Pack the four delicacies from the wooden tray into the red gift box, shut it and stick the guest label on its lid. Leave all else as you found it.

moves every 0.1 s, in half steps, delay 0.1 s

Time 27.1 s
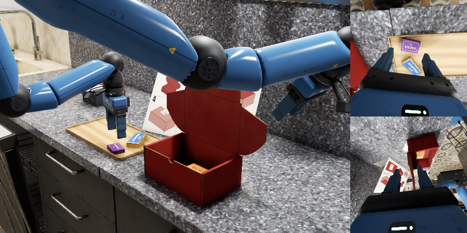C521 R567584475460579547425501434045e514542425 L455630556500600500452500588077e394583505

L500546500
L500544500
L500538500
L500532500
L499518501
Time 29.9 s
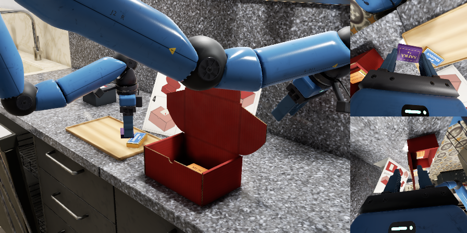C521 R567584475460579547425501434045e514542425 L467624546499600500489500599058e399582506

L548478455499534501500
L551476455499534499500
L551478455499536499500
L553478453501536499500
L554478454501534499500
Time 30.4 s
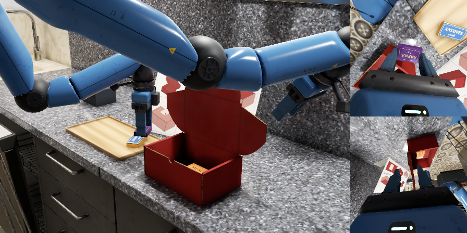C521 R567584475460579547425501434045e514542425 L481618533499600500524500597058e408580505

L554482454501534499500
L556484456500536497500
L554486457500536497500
L553492462501536499500
L552498466501534499500
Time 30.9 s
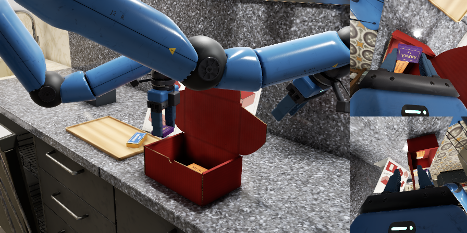C521 R567584475460579547425501434045e514542425 L496614521500600501555499583058e419576503

L548506473499530499500
L540514479497526500500
L525522487499518501500
L511526497499510501500
L503516500499504499500
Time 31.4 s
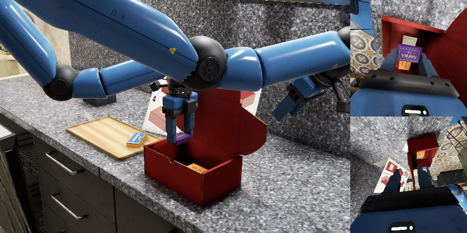C521 R567584475460579547425501434045e514542425 L507618515499600501573500568058e429571502

L500504500
hold
hold
L499522499
L497546500
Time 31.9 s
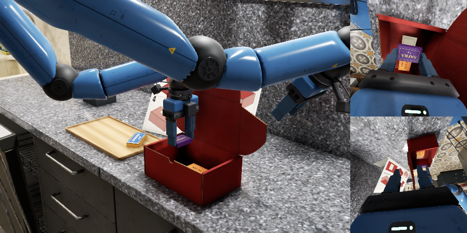C521 R567584475460579547425501434045e514542425 L507619515500600500574500567058e429571502

L499560501
L501564501
L500556500
L499542499
L499530499
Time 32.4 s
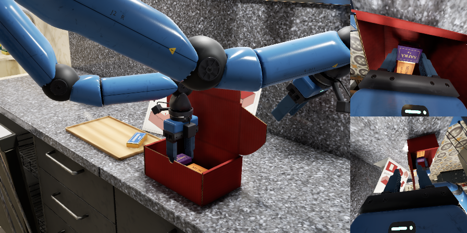C521 R567584475460579547425501434045e514542425 L507636515500600500574500567058e428571502

L500524500500500500517
L500514500
hold
hold
hold
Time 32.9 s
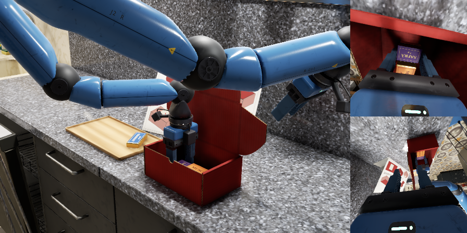C521 R567584475460579547425501434045e514541425 L507640515500600500574500567068e429570502

hold
hold
hold
L500474500
L500446500
L500422500
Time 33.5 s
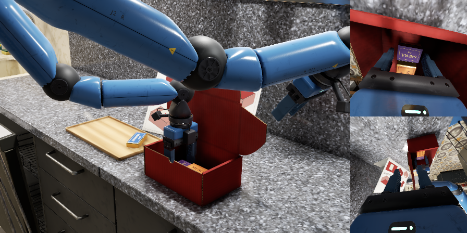C521 R567584475460579547425501434045e514542425 L507638515500600500574500567075e429571502

L497408500500498500500
L487418502501486499500
L478436507504472498500
L471460512503466500500
L467480516501464499500
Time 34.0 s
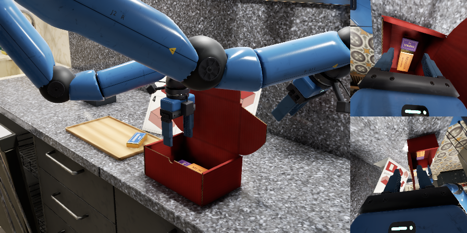C521 R567584475460579547425501434045e514541425 L504617516501600502566498575075e426572502

L466492520500462500500
L466498523500462500497
L469500526499464501500
L468504527497464500500
L468504530497462500500
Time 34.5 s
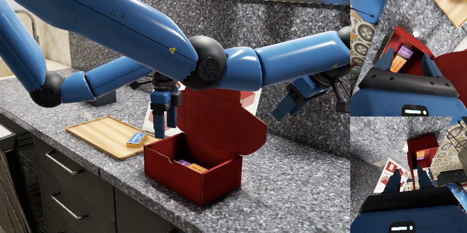C521 R567584475460579547425501434045e514541425 L495614521501600502536498593073e419576503

L466506532499462501500
L469506534499464501500
L471506536497464503500
L472506537497464503500
L474506538499464501497
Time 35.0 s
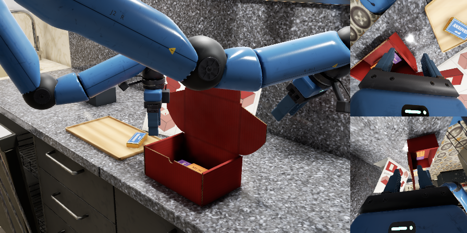C521 R567584475460579547425501434045e514542425 L487616530500600500501500600072e414578505

L475504540499462501500
L477502541499462501500
L477502544500464500500
L477502544500464500500
L479502545501464501500
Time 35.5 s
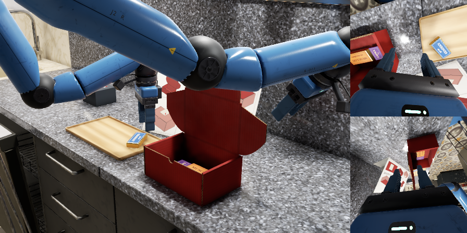C521 R567584475460579547425501434045e514542425 L480617542499600498466502594069e411578509

L481502545501464501500
L483500546501462501500
L484500548501462501500
L486500546503464500500
L486502543503464500500
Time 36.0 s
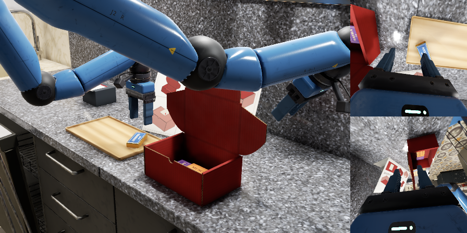C521 R567584475460579547425501434045e514542425 L475618555499600498435501576069e410578513

L486506543503464500500
L487510542503464500500
L490514539503462500500
L489518536501462499500
L489524530501466499500
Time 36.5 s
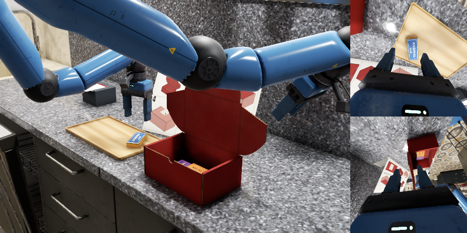C521 R567584475460579547425501434045e514542425 L471620567499600500412499548069e410576518

L490530523500472500500
L494534513500482500500
L498532506501492499500
L499520501
L499506499500500500500
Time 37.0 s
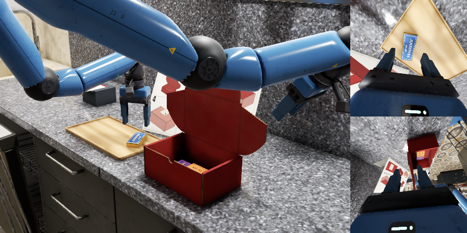C521 R567584475460579547425501434045e514542425 L469628572500600500404500527069e410576520

hold
hold
L503520500
L504540501
L501546501
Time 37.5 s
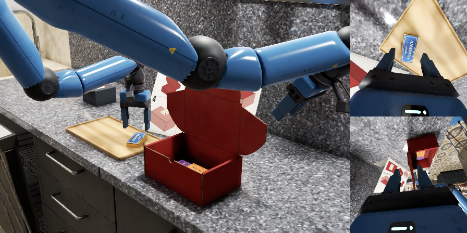C521 R567584475460579547425501434045e514542425 L470633572500600500404500527069e410576520

L501544501
L500540500
L500532500
L499516499
L499504499
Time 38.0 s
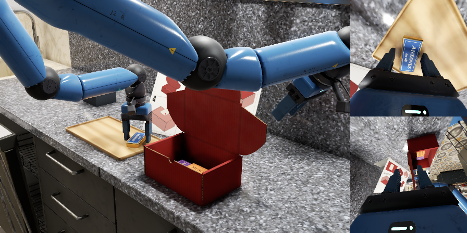C521 R567584475460579547425501434045e514542425 L470643572500600500404500527069e410576520

L500500500
L500500500500500500467
hold
hold
hold
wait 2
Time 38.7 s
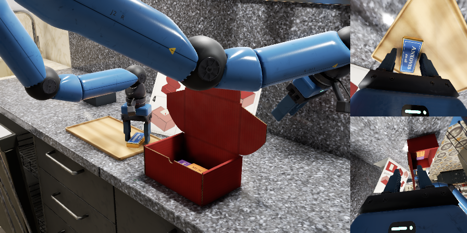C521 R567584475460579547425501434045e514542425 L470644572500600500404500527055e410576520

hold
hold
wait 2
L500474500
L500450497500502500500
L502442489500512500500
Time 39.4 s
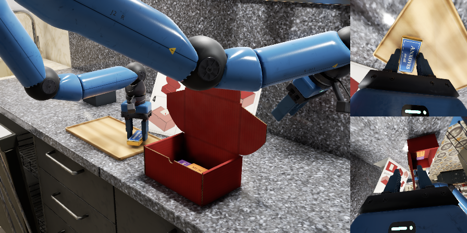C521 R567584475460579547425501434045e514542425 L470640572500600500404500527045e410576520

L506444478501524501500
L511452470501530501500
L512462462501534501500
L513468458501538501500
L513474455500538500500
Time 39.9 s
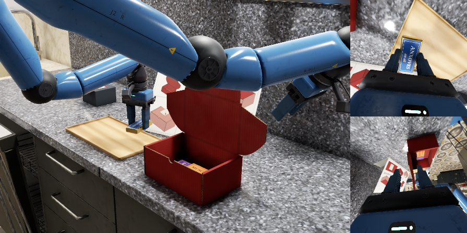C521 R567584475460579547425501434045e514541425 L473627565500600502414499551045e409577516

L516478452501536499500
L517478451501536499500
L517480448501538499500
L520484448500538497500
L522484448501538499500
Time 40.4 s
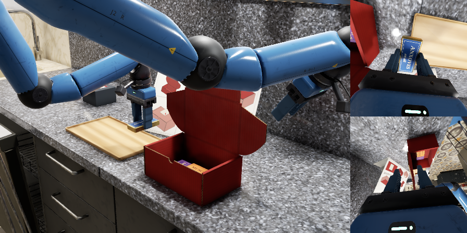C521 R567584475460579547425501434045e514541425 L477621551502600503438499579045e409579511

L525484448501536499500
L528486447501536499500
L529488446501538499500
L532486446503538500500
L534486447503536500500
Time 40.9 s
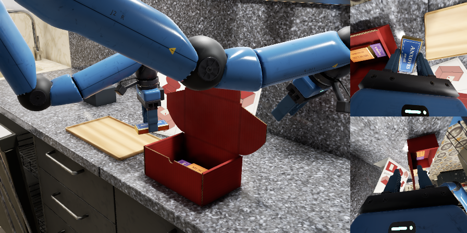C521 R567584475460579547425501434045e514541425 L485617536504600504470497595045e410579506

L535488448503536500500
L538490448503536500500
L541490448501538501500
L542488449501538501500
L542490449501536501500
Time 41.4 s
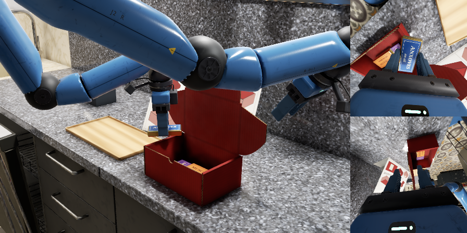C521 R567584475460579547425501434045e514542425 L496614522505600505506495600045e417577502

L543490452503536503500
L544492454503538503500
L544494454500538503500
L543496458499536504500
L542498462499536504500
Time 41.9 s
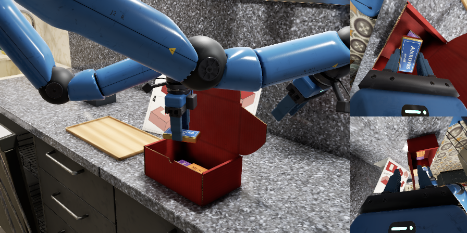C521 R567584475460579547425501434045e514542425 L508612509504600505541494591045e427572499

L541504466497536503500
L539508471497536503500
L533510478496534504500
L526514483495530503500
L516522491496520502500
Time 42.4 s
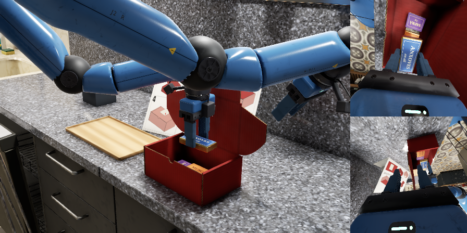C521 R567584475460579547425501434045e514542425 L519615501500600502569499572045e438564496

L508526497497510500500
L503516500
hold
hold
hold
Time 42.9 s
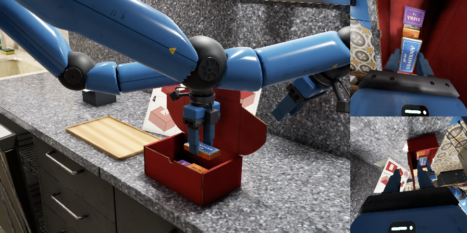C521 R567584475460579547425501434045e514542425 L520619500500600500574500567045e441562496

L499516499
L501534499
L501544499
L500546500
L499540501
